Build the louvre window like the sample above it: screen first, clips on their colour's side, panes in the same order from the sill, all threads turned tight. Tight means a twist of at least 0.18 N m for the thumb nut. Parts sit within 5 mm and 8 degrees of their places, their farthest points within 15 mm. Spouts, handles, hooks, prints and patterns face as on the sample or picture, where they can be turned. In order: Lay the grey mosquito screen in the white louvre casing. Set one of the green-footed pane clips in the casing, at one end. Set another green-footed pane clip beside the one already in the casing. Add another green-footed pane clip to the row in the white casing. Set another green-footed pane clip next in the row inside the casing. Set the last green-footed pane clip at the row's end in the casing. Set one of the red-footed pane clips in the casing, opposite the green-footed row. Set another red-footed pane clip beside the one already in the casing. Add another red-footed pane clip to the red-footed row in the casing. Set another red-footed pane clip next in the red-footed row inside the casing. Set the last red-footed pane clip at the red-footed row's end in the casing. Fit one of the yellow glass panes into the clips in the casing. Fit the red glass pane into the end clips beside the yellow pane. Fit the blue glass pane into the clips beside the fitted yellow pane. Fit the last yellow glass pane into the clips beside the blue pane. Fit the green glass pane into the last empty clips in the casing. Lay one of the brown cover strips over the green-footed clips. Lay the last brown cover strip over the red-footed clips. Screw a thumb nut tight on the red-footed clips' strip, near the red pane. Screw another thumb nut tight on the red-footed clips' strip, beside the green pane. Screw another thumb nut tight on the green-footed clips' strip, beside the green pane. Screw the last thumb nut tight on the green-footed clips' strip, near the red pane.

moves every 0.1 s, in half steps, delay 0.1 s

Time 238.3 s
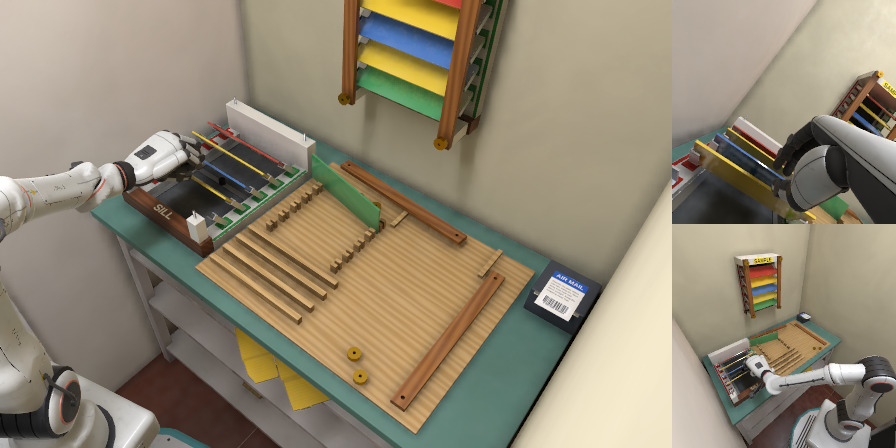C546 R415719512537581545552442562013t521550676i534583678m509584678r486557594l470555584e375635370

R610498507489506514500
R610498507487506516500
R601498505487506516500
R589500505490506512500
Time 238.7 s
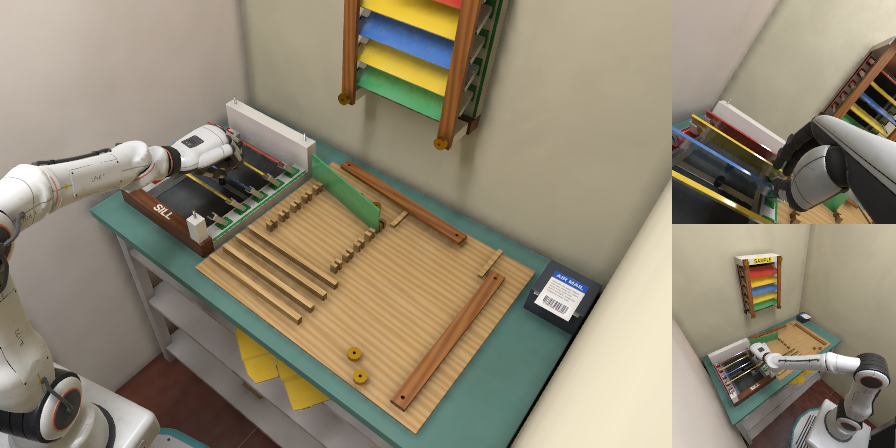C546 R438719513528589535561455565013t521550676i534583678m509584678r486557594l470555584e378635374

R585500507490508510500
R577498506490506510500
R579496505490506510500
R581496504488506511500
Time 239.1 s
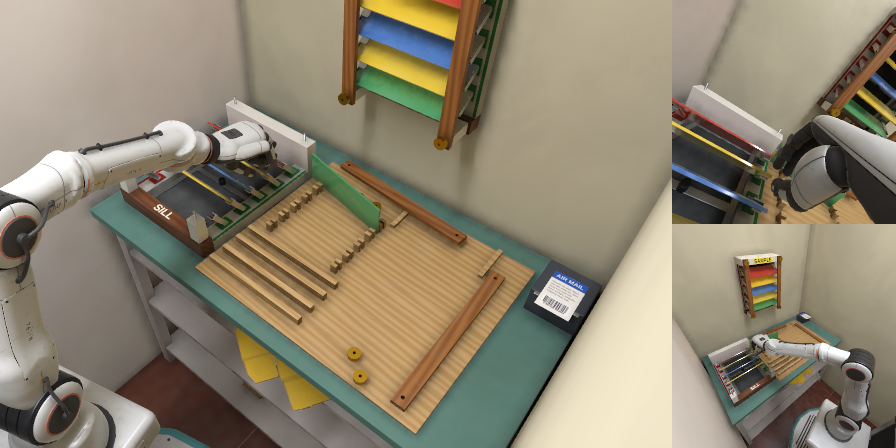C546 R456720515521594526567467566013t521550676i534583678m509584678r486557594l470555584e384637382

R589498505487506513500
R597498507487506513500
R604496505487508513500
R607494504486508511500
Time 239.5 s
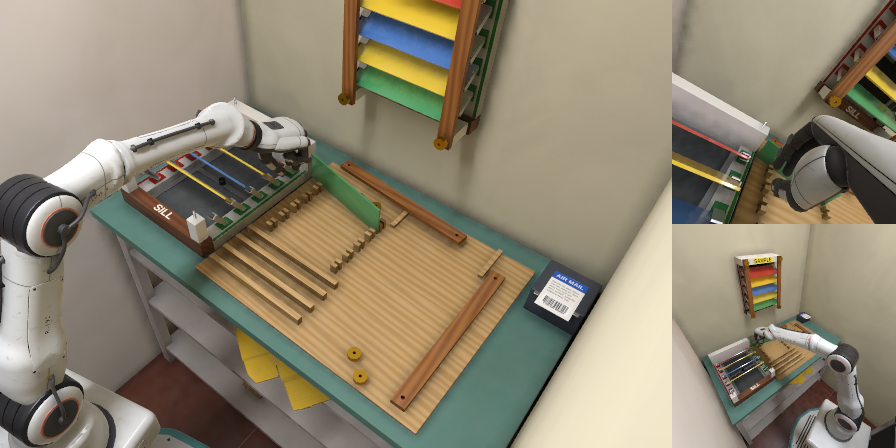C546 R478720516510599514574483565013t521550676i534583678m509584678r486557594l470555584e397644396

R604494505487506510500
R601494505490506510500
R590494503492506507500
R576496502493504505500
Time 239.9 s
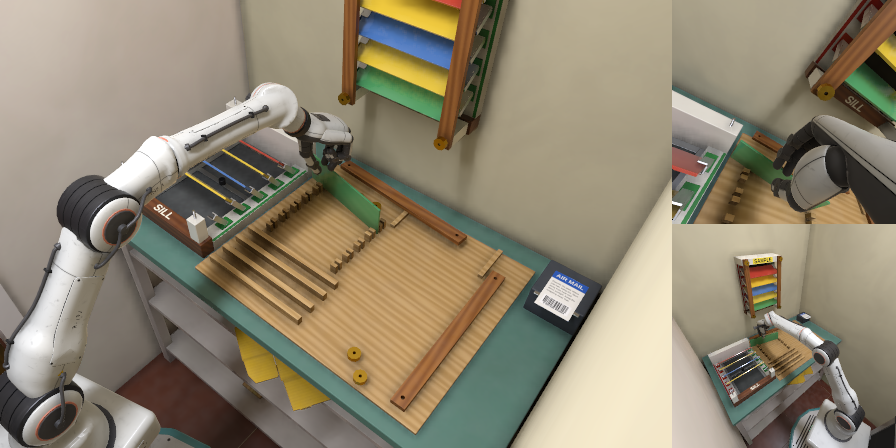C546 R497719517502600505578495563013t521550676i534583678m509584678r486557594l470555584e409654406

R556504501495502503500
R536516501497502500500
R517520501
R506516499
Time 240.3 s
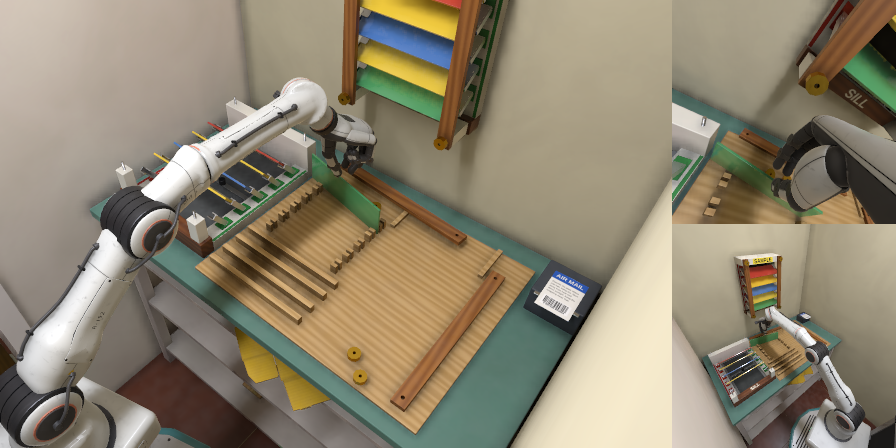C546 R508722518500600500579500562013t521550676i534583678m509584678r486557594l470555584e420667414

R500510500
R498502499
hold
hold
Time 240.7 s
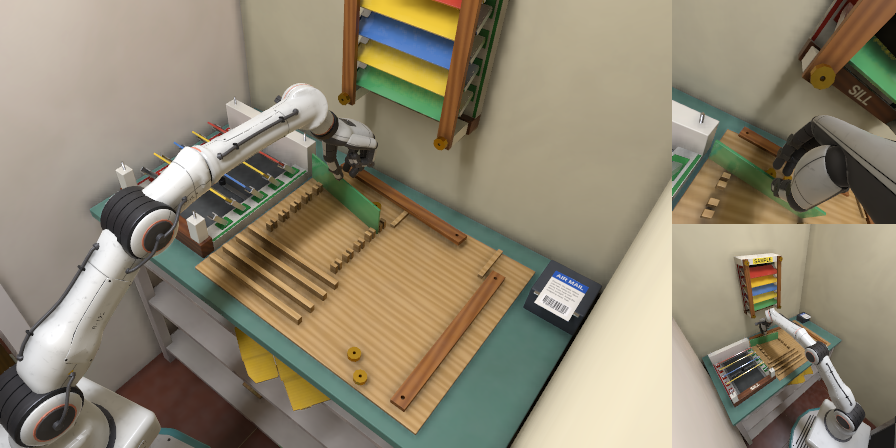C546 R509724518500600501579499562013t521550676i534583678m509584678r486557594l470555584e419667413

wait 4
R497498500
hold
hold
hold
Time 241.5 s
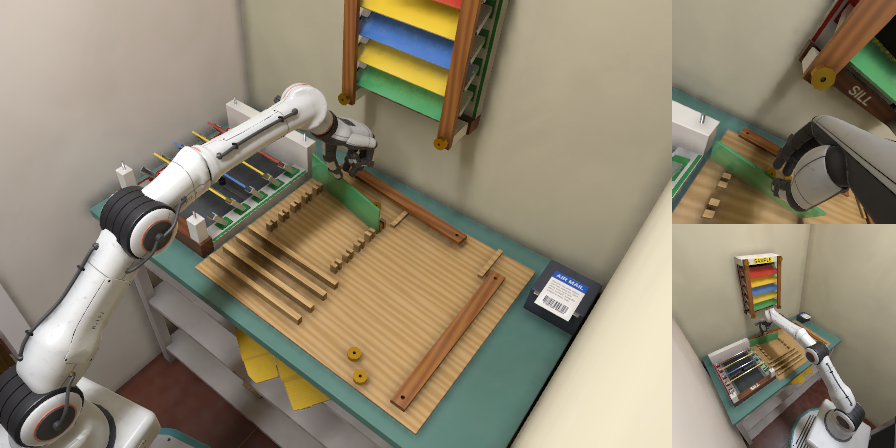C546 R508724518500600501579499562013t521550676i534583678m509584678r486557594l470555584e419667414

R498512496
R499530494
R500538497
R500538497
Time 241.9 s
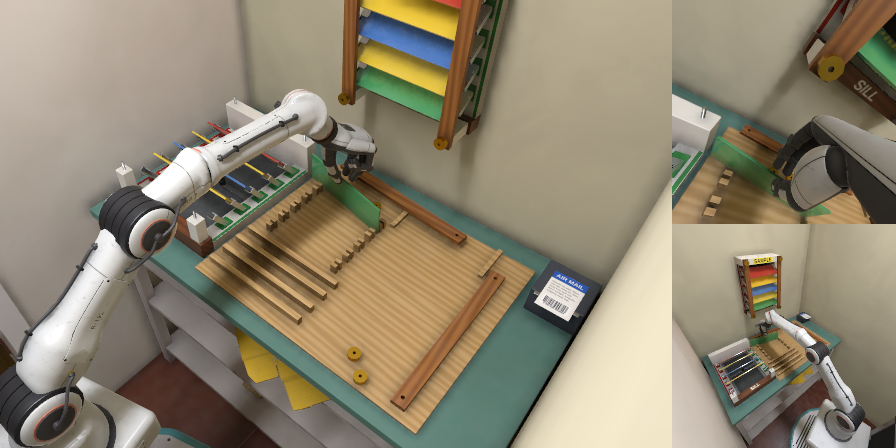C546 R509729517500600501579499562013t521550676i534583678m509584678r486557594l470555584e419666413

R498530499
R498520499
R498508499
hold
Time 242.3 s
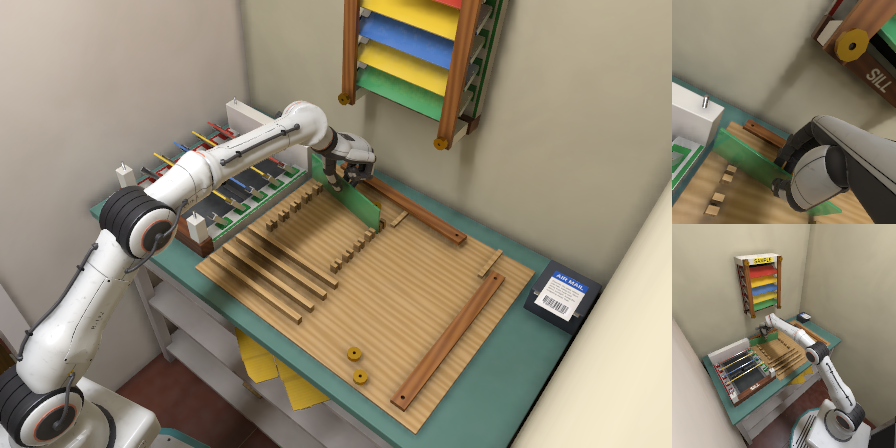C546 R508735518500600501579499562013t521550676i534583678m509584678r486557594l470555584e419666413

hold
Rt500501501i500498501m500497500
Rt500504501i500496501m500494500
Rt500504500i500495500
Rt500506500i500493500m500494500
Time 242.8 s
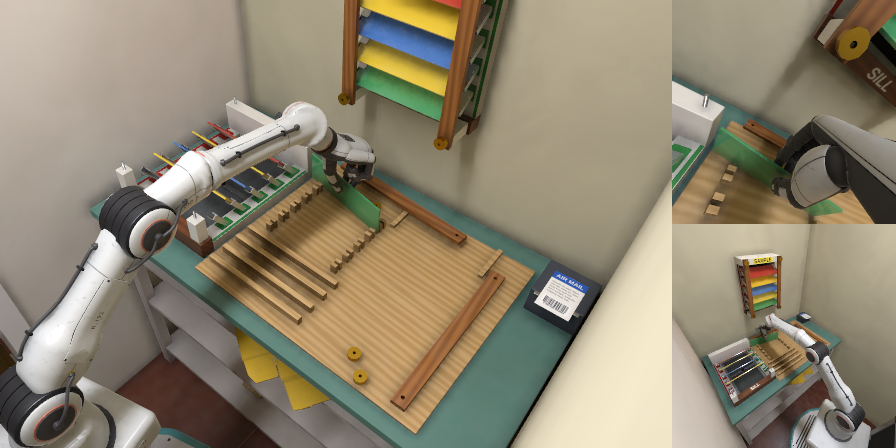C546 R508735518500600501579499562006t521552677i534580679m509579678r486557594l470555584e419666413

Rt500506500i500494500m500494500
Rt501506498i499497499m500497498
Rt502520492i497492496m499492495r500500497l500501497
Rt504533485i496486493m499486491r500500496l501500496
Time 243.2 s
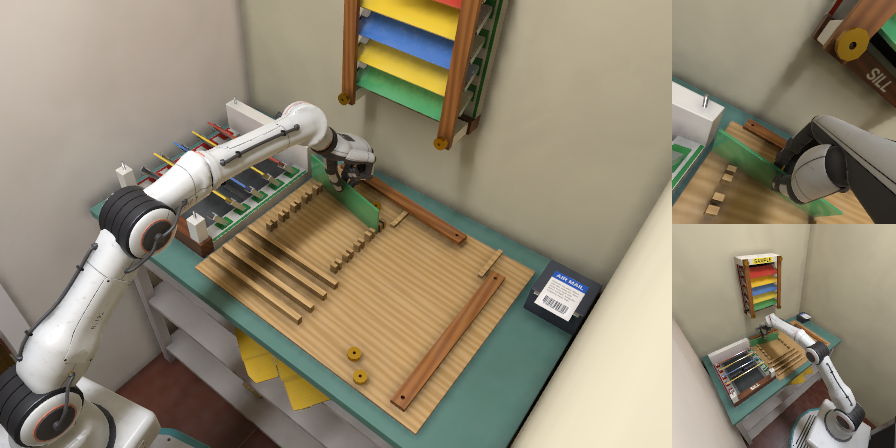C546 R508735517500600501579499562001t521555677i534577678m509577678r486557593l470556584e419666413

Rt504535484i496483492m499483491r500500496l501501496
Rt504535484i496482492m498482490r500500496l501501496
Rt504534485r500500496
Rr500501496l500501497
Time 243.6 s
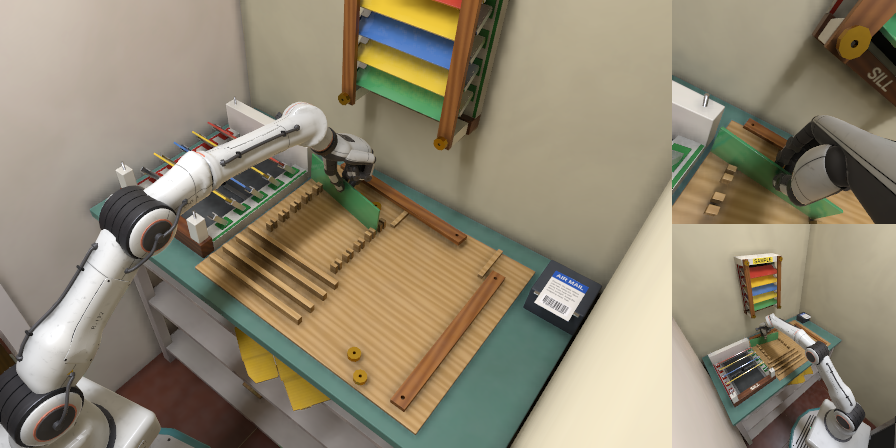C546 R508735517500600501579499562000t520557676i533577678m507577678r486557587l470557578e419666413

Rr500501496l500501497
R498494499
R500476497m501482491r500501496l500501497
R500454497
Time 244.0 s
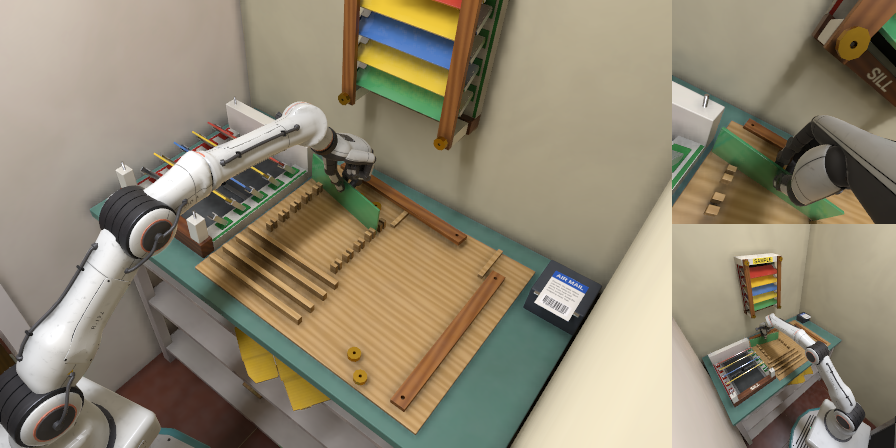C546 R509733517500600501579499562000t520557676i533577678m507577678r486558583l469558575e419666413

R497438495499498502500
R492434491497498503500r499502498l500501498
R476428475493498505500
R457420460489498507500
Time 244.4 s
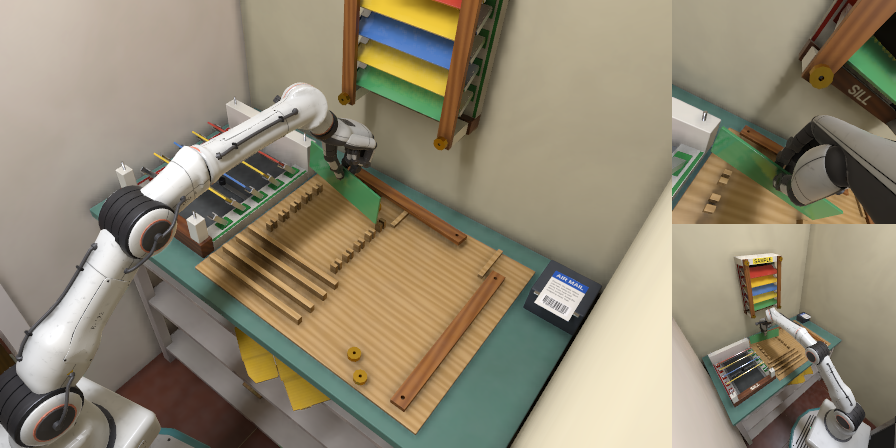C546 R507722516499600499578501562000t521557676i533577678m508577678r486559581l469559573e419666413

R441420452488496508500r500502499
R431428449487496510500
R422434450487496513500
R417440453488496511500
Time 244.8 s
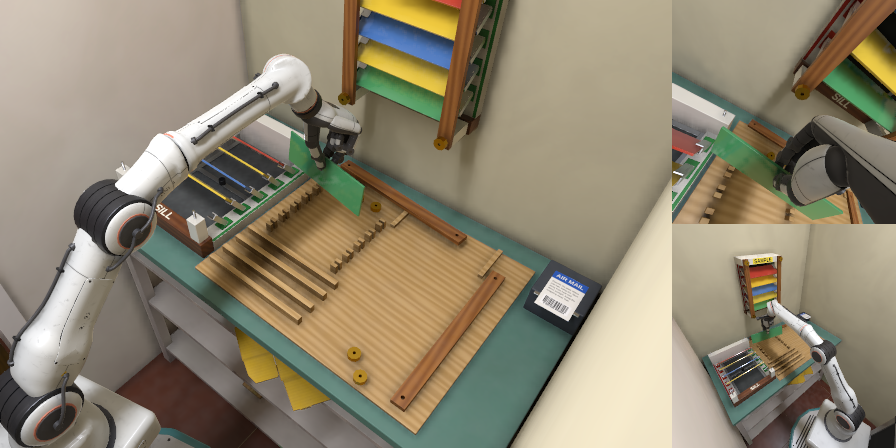C546 R494706505493599491576511564000t521557676i533577678m508577678r486561580l469560572e413658407

R412446457490494510500
R407450459491494508500
R404454463493494505500
R401458466499494502500
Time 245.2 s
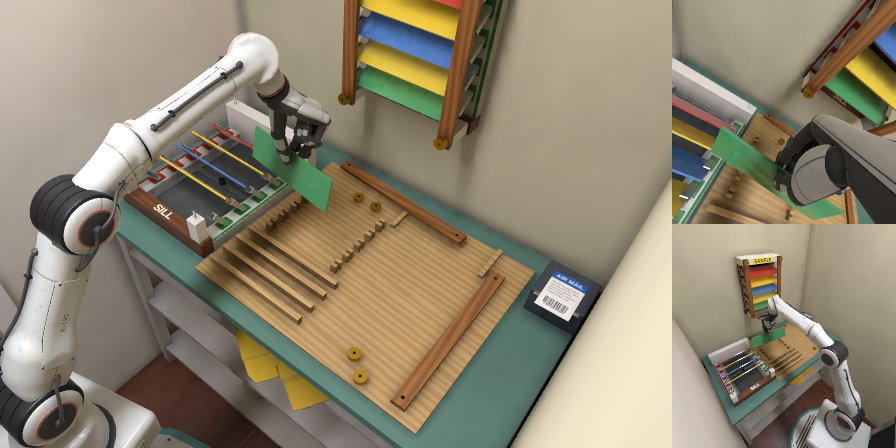C546 R472693495489598485573518566000t521557676i533577678m508577678r486561579l469560572e400645396

R393464470504494498500
R391468473508494493500
R391476479512494489500
R389482485516496487500
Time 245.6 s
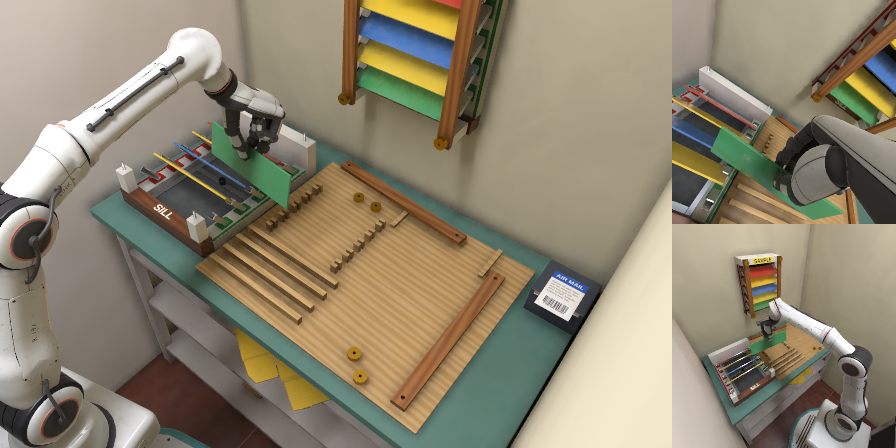C546 R452687490494599490571512570000t521557676i533577678m508577678r486561579l469560572e388638383

R386488488521496484500
R387496491524494480500
R391504494528494479500
R398514499528494479500
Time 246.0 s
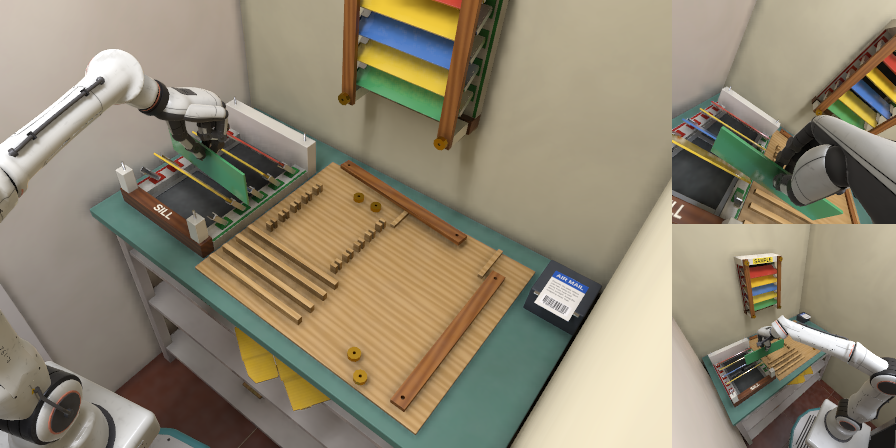C546 R428686488509599507568489572000t521557676i533577678m508577678r486561579l469560572e375634361

R407522504526496477500
R414530508525496479500
R420540510525496479500
R429546512525496479500
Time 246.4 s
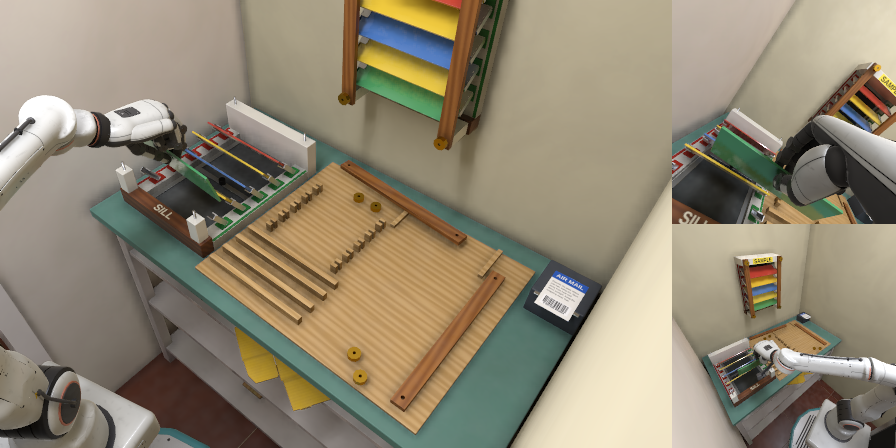C546 R407692490528591530560459568000t521557676i533577678m508576678r486561579l469560572e375636343

R436558515524496480500
R449568515522498482500
R463574517522498482500
R482570516518496484500
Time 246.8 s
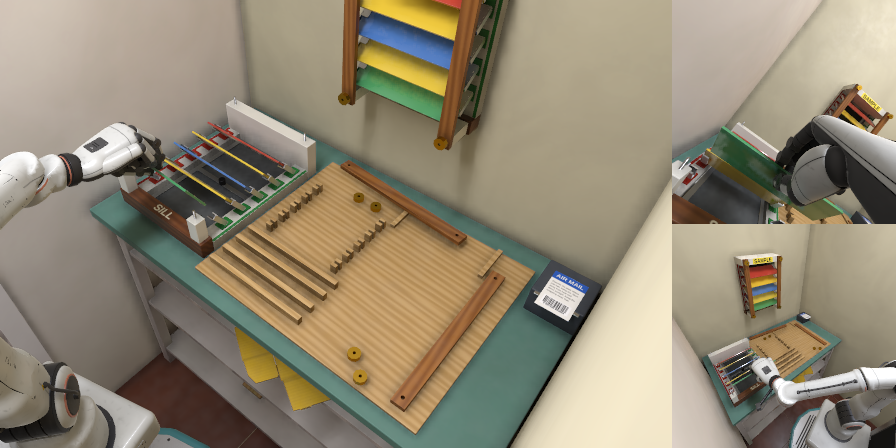C546 R396704494539581544552441562000t521556676i533577678m508576678r486561579l469560572e378635346

R499560514513496490500
R508538512
R509520508
hold
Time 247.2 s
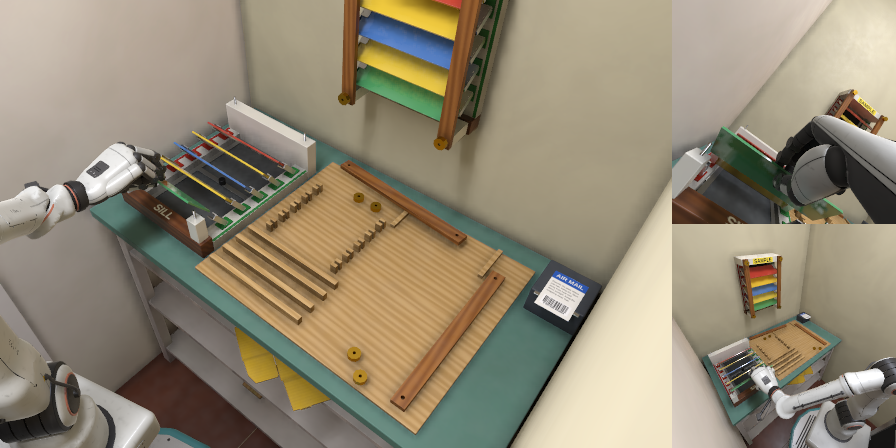C546 R395715498543574552547433557000t521556676i533577678m508576678r486561579l469560572e376634358

hold
hold
hold
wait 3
R503498500t504533486m499482490
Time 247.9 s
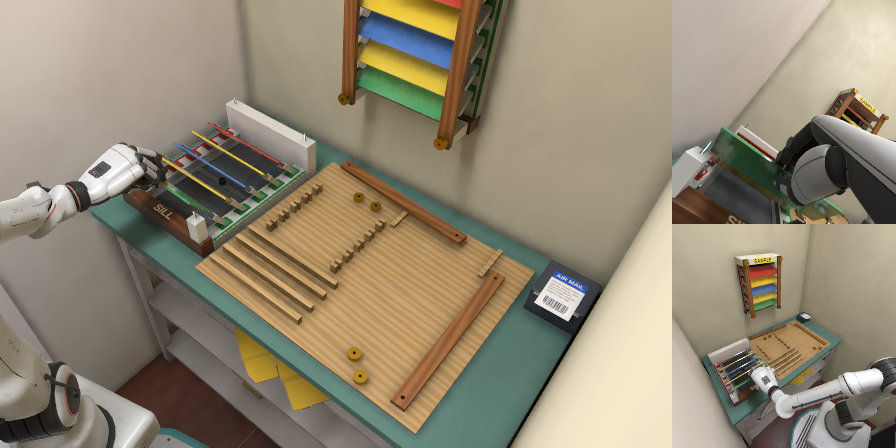C546 R395716498543574551547433557000t521556676i533577678m508576678r486561579l469560572e376634358

hold
hold
hold
R503504505496502499500
R504512511491502498500
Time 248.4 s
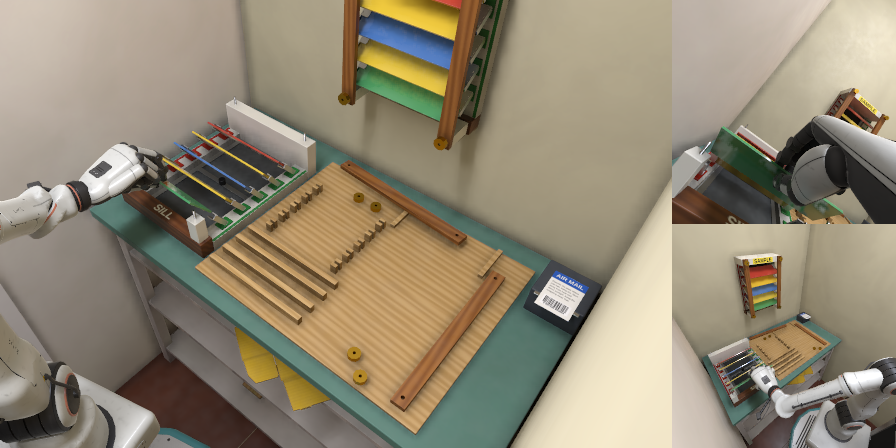C546 R396716498543574551547433558000t521556676i533577678m508576678r486561579l469560572e375634360

R507516511
R508516506
R504508501494498501500
R500502497490496502500
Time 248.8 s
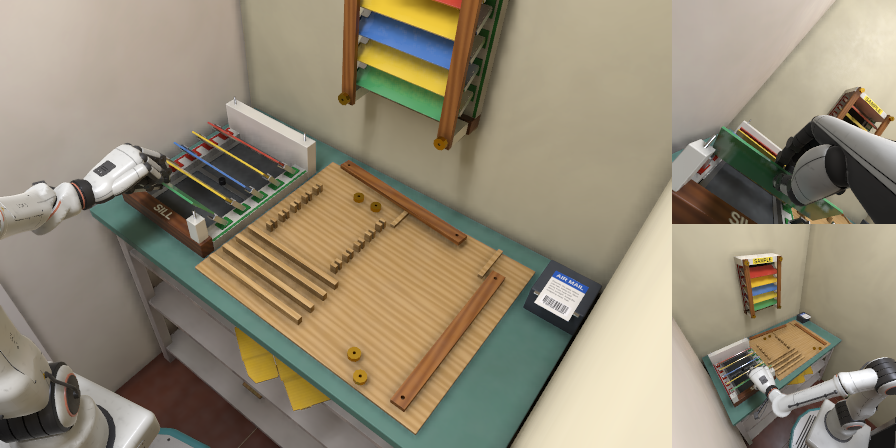C546 R397719500544576548547435560000t521556676i533577678m508576678r486561579l469560572e375634363

R494498501495496503500
R493498505
R500502503503496503500
R507506498506496505500
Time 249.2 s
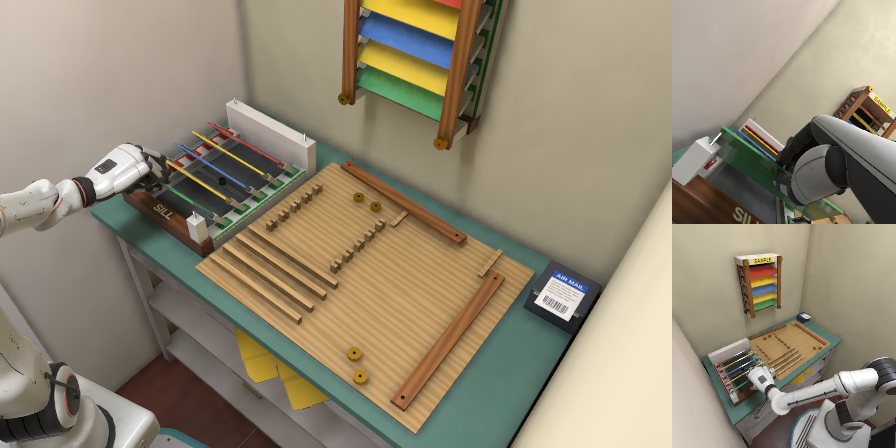C546 R396720501542579546546438564000t521556676i533577678m508576678r486561579l469560572e375634362

R508504496500500510500
R504500501496504512500
R502498501495504509500
R501498498497502503500
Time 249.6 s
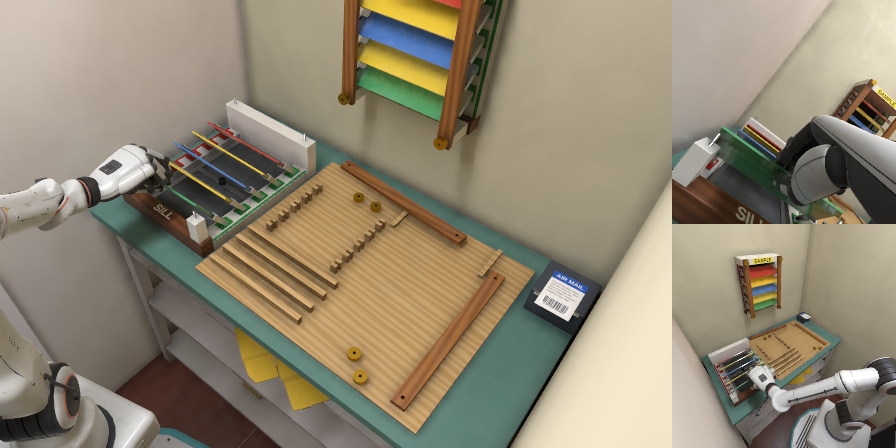C546 R397721501537581545550442564000t521556676i533577678m508576678r486561579l469560572e375634361

hold
R500498497
hold
hold
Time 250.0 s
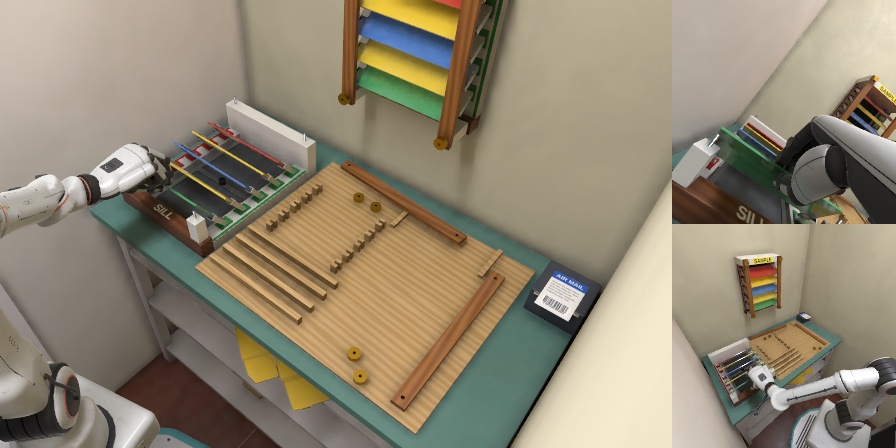C546 R397721501536582544551443564000t521556676i533576678m508576678r486561579l469560572e375634361

R504504501
R507512503501500498500
R510516503505500497500
R513520500507500495500
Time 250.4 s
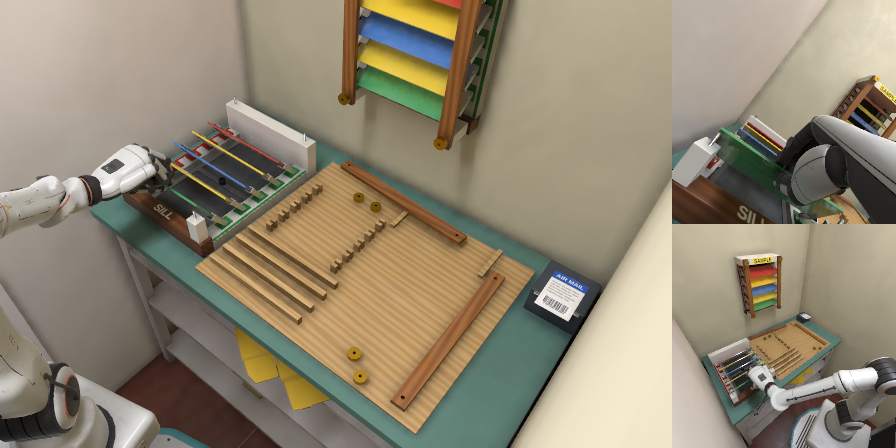C546 R397723502537582545551442564000t521556676i533576678m508576678r486561579l469560572e375634363

R514526501505502497500
R516530503505502497500t502533486
R515530507505500497500
R514528509
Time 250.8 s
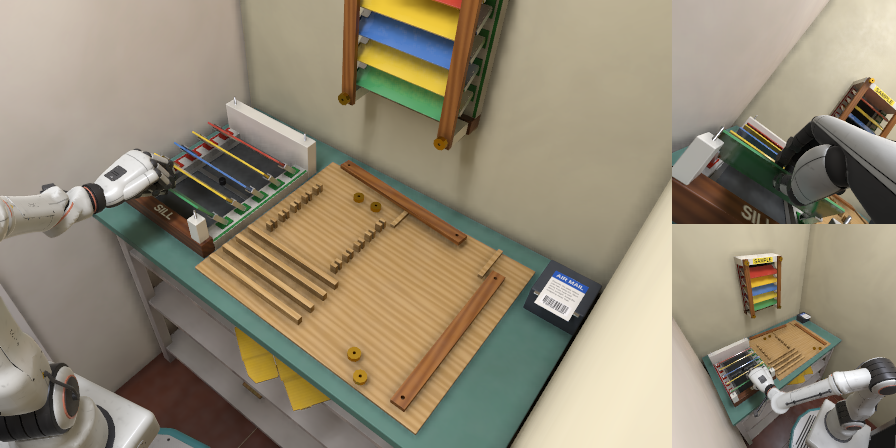C546 R399727503540578549548437561000t521556676i533576678m508576678r486561579l469560572e374634369

R514528509
R514526509500502500500
R512524507
R511522506500500500500
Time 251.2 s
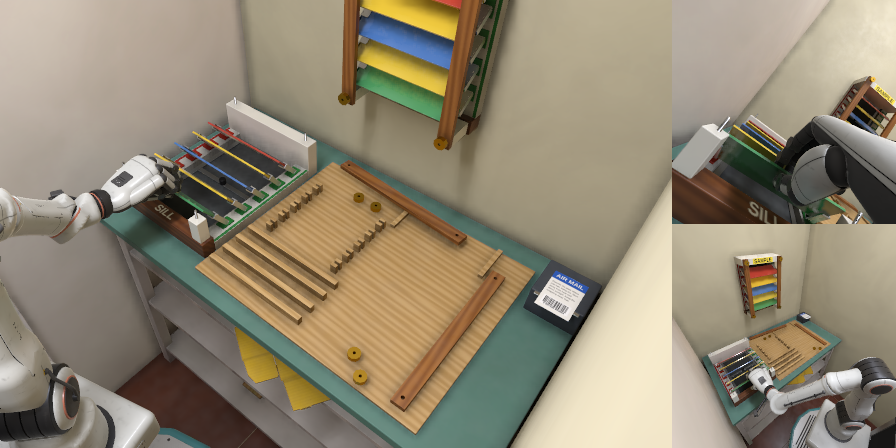C546 R401731506541577549548436560000t520556676i533576678m508577678r486561579l469560572e373635375

R507518503
hold
Rt505534485m499482491
hold
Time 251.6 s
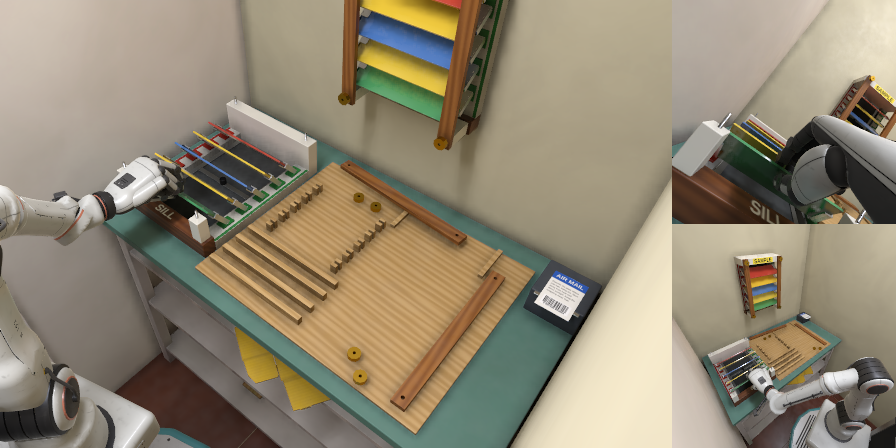C546 R401732506541576550548436559000t521557676i533577678m509577678r486561579l469560572e373635375

R504514501
R506506499
R505498497t503526489i497486494m499486493
R505498497t501509497i499495498m500495498
Rt499500500i500501500m500501500
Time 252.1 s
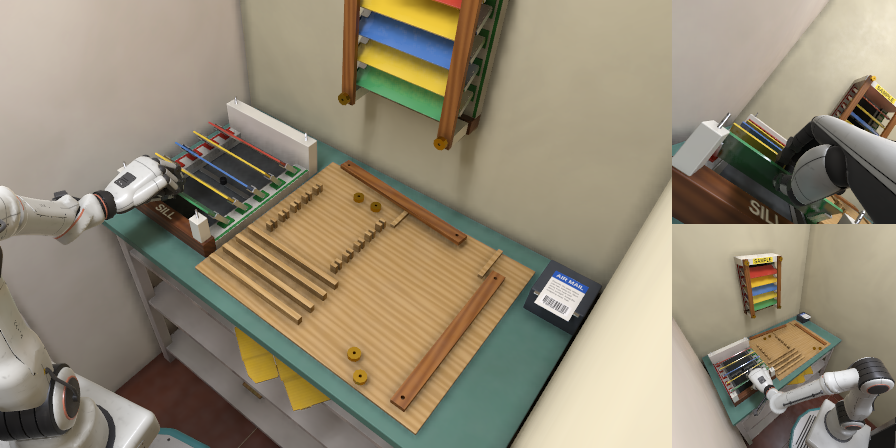C546 R402732506541577549548436560000t521556676i533577678m509577678r486561579l469560572e373635375

Rt500499500i500501500
Rt500499500i500502500m500502500
Rt500499500i500502500m500502500
R501498498t500496500i500505500m500505500r500499502l500499502
Rt500495500i500504500r500500505
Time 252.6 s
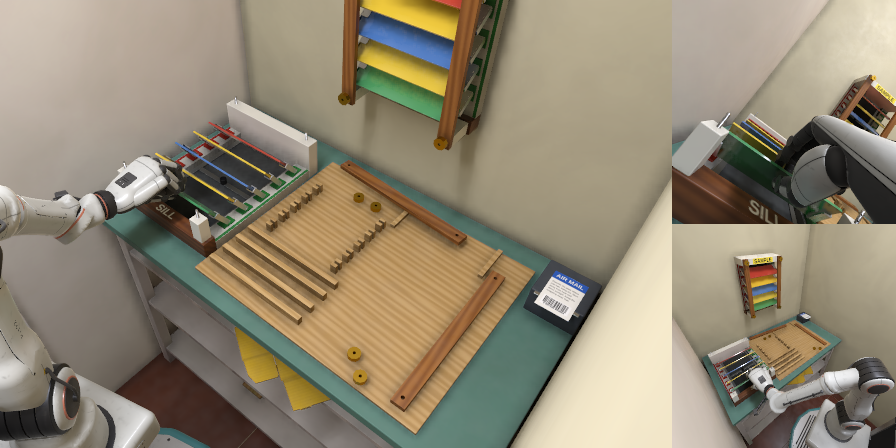C546 R402732506541577549548436560006t521553676i533580678m509580678r486561580l469560572e373635374

Rt500496500r500499506l501497507
Rt500499500r500499504l502496506
Rr500496506l501498507
Rr500497505l501499505
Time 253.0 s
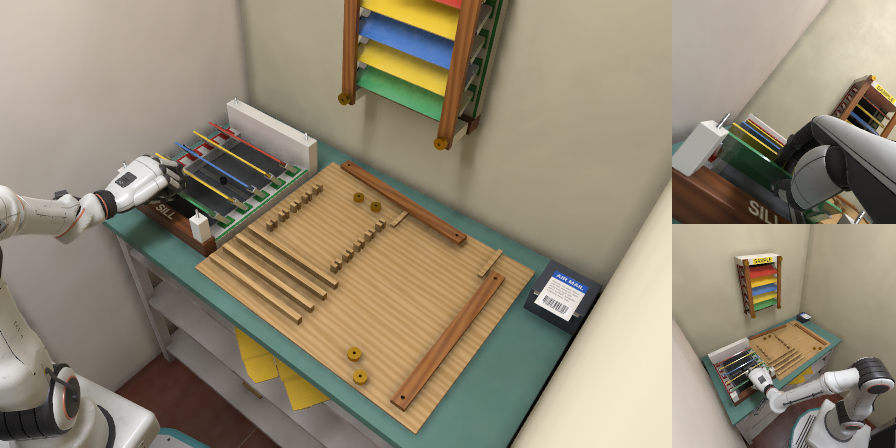C546 R402731506541577549548436560013t521549676i533583678m509584678r486559587l470555580e373635374

Rr500498505l500501504
Rr500500503l501500503
Rr500500503
R500496497
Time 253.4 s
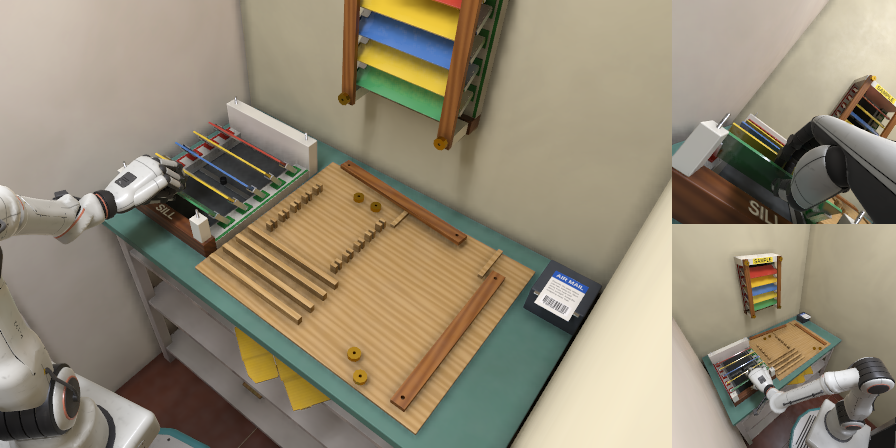C546 R402731506541577549548436560013t521550676i533583678m509584678r486557592l470556584e373635374

R493484489
R489468481
R489458476
R498454470500502503500t500497500i500503500m500503499
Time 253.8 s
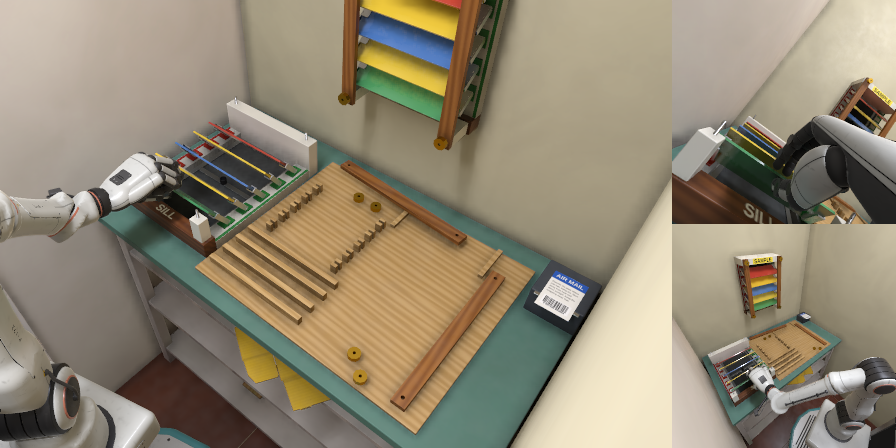C546 R400726503541577549548436560013t521550676i533583678m509584678r486557593l470555585e374634367

R523448465501506506500t500491500i500508500m500508499
R550444458500510510500t500486500i500514500m500513500
R566448450500514513500t500486500i500514500m500513500
R571454447501514514500
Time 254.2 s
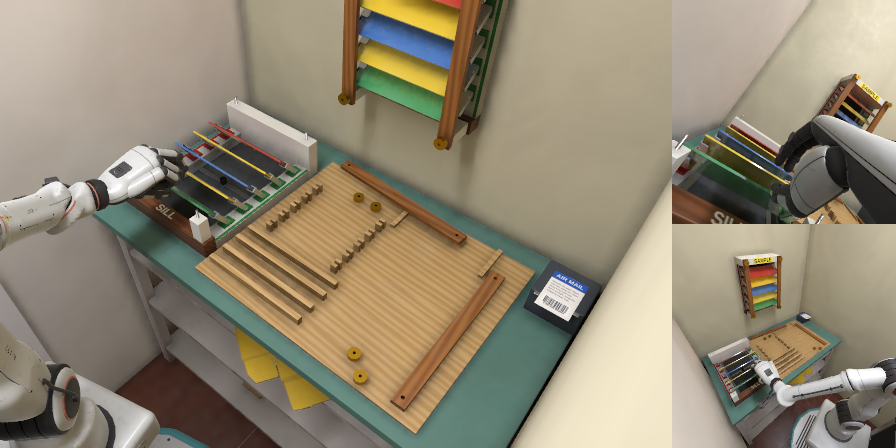C546 R407716495539579547555439557034t521539676i533594678m509594678r486557593l470555585e376634355

R577464446501516514500m500504500
R579472443501518514500
R582482443500520513500
R583490441499520514500
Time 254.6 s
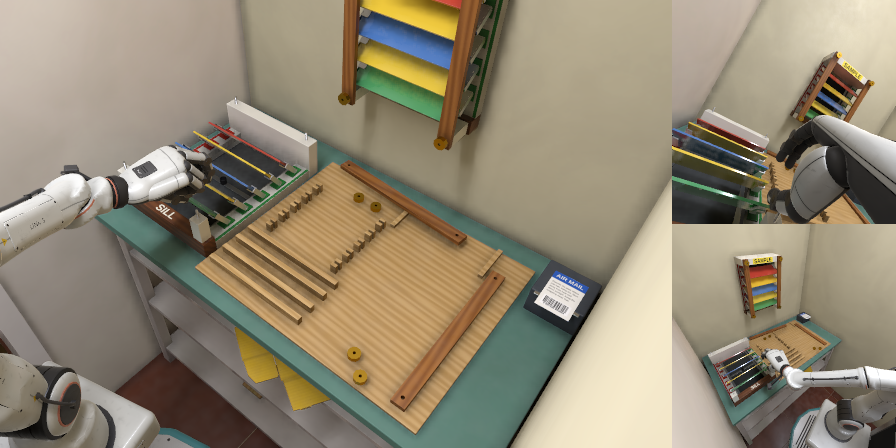C546 R426709481535583543570446548047t521533676i533600678m509600678r486557593l470555585e372637338

R583502441499520514500
R581512442500522513500
R582524443500522513500
R579530443498520512500
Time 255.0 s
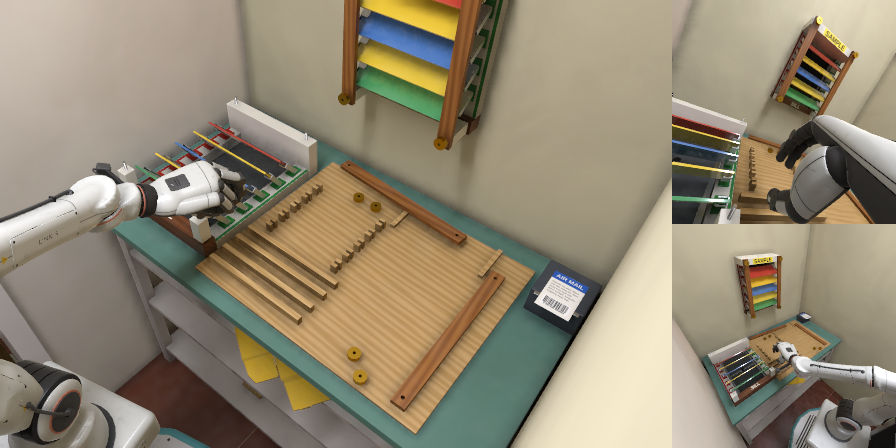C546 R442710470531587539580454538047t521533676i533600678m509600678r486557593l470555585e367638336

R578540445498520512500
R573546448498520512500
R567554452498518509500
R558554457498516506500
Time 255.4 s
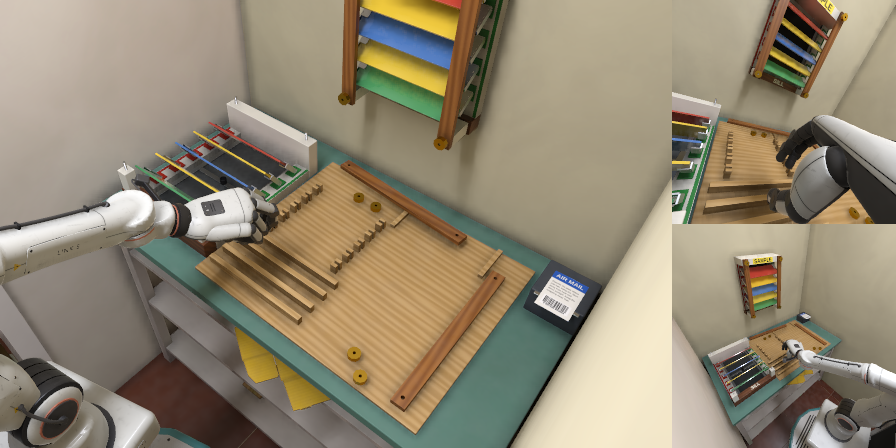C546 R458720459527590535589463527047t521533676i533600678m509600678r486557593l470555585e363637341

R544548468498512506500
R529536480497508503500
R514518489
R504506495
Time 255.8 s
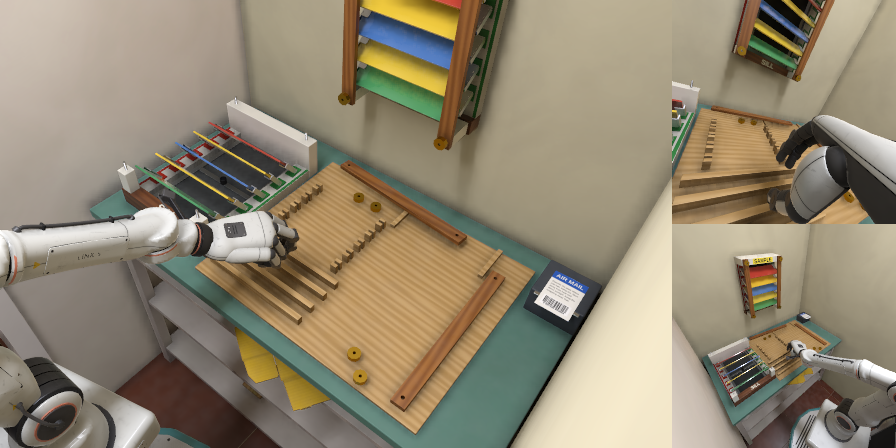C546 R467729453526591532592467521047t521533676i533600678m509600678r486557593l470555585e365636348

hold
hold
hold
hold
hold
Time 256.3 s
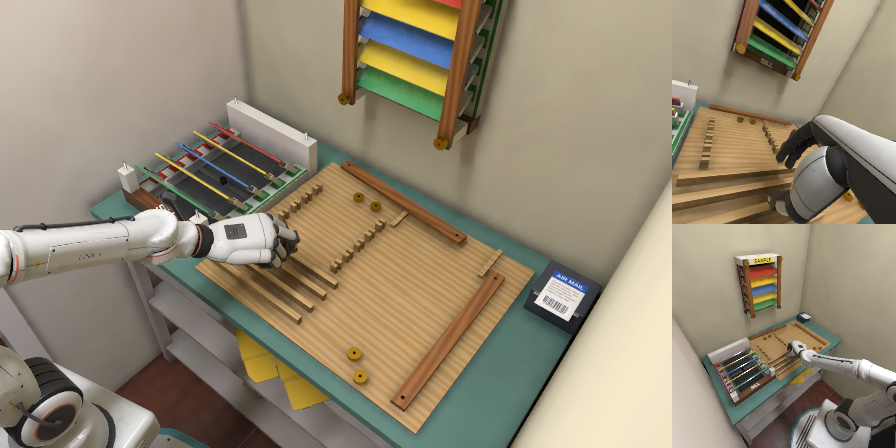C546 R467729453526591531592466521047t521533676i533600678m509600678r486557593l470555585e365636348

R499500502
hold
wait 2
B504502500
B514507500
